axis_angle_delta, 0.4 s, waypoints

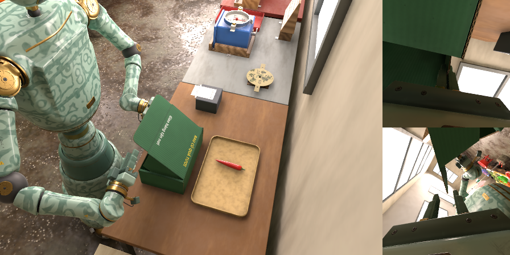R 433 -199 250, -8 99 7, -67 0 -74, 33. L 466 109 144, 99 2 -11, -2 100 0, 2. Base. Camera 812 -713 1113, -20 62 -76, 95 31 1

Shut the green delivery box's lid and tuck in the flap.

right position: -0.3 3.9 0.2; rotation: 0.24 0.13 0.96 0.2; gripper: 2.6
left position: 0.1 0.1 -0.2; rotation: 0.08 0.91 0.40 1.0; gripper: 0.0
base: 0.0 0.0 0.0
